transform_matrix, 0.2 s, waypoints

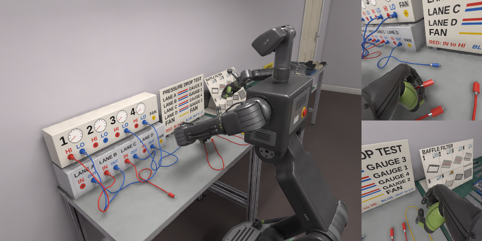R 491 -305 188, 35 47 -81, 71 -69 -9, 4, tips 17 33 107, 18 61 108, 6 43 74, -10 40 66, -22 39 59. L 442 -27 29, 34 -31 -89, -69 -73 -1, 0, tips 17 -37 106, 19 -55 108, 7 -44 64, -10 -41 57, -22 -41 52. Base. Camera -333 972 738, 62 -66 -42, -74 -66 -6
right matrix: 0.607 0.715 0.347 0.491 0.550 -0.693 0.466 -0.305 0.574 -0.092 -0.814 0.188; gripper: 0.004; thumb: 0.017 0.033 0.107; index: 0.018 0.061 0.108; middle: 0.006 0.043 0.074; ring: -0.010 0.040 0.066; little: -0.022 0.039 0.059
left matrix: 0.644 -0.688 0.336 0.442 -0.614 -0.726 -0.310 -0.027 0.457 -0.007 -0.889 0.029; gripper: 0.000; thumb: 0.017 -0.037 0.106; index: 0.019 -0.055 0.108; middle: 0.007 -0.044 0.064; ring: -0.010 -0.041 0.057; little: -0.022 -0.041 0.052
base: 0.000 0.000 0.000

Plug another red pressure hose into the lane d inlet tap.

right matrix: 0.607 0.715 0.347 0.492 0.550 -0.693 0.466 -0.305 0.574 -0.092 -0.814 0.188; middle: 0.006 0.043 0.075; little: -0.021 0.039 0.059
left matrix: 0.689 -0.635 0.349 0.437 -0.564 -0.772 -0.293 -0.005 0.455 0.005 -0.890 0.038; thumb: 0.018 -0.043 0.104; index: 0.019 -0.050 0.105; middle: 0.007 -0.044 0.063; ring: -0.010 -0.041 0.056; little: -0.021 -0.041 0.051
